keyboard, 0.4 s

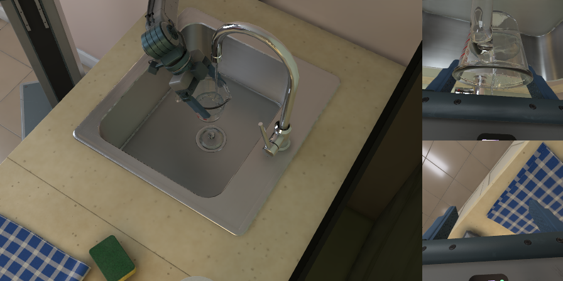R -651 970 369, 0 100 0, 98 0 21, 110. L 3 1068 743, 59 77 -25, 39 0 92, 95. Camera 2055, 0 87 50, 100 0 0

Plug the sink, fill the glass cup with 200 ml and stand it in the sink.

L> x10
